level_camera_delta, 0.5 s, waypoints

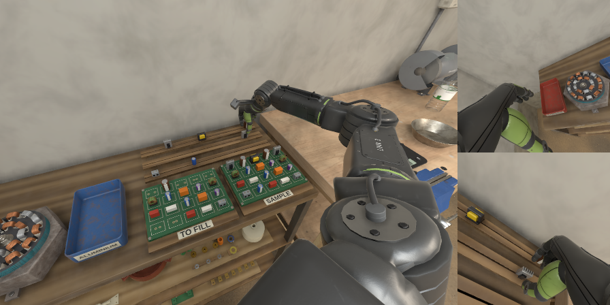R 67 495 675, -1 100 -1, -36 0 93, 25, tips 15 19 124, 15 74 125, 6 43 74, -10 40 66, -21 39 60. L -569 217 0, 0 100 0, 66 0 -75, 96, tips 15 12 123, 21 -106 124, 4 -106 125, -13 -107 122, -28 -104 102. Base. Head -42 43. Camera 546, 0 69 73, 100 0 0

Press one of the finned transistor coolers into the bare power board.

R501507500500497498495t501505500i500495500m500500501r500500500l500500500 L500500500 B500500500
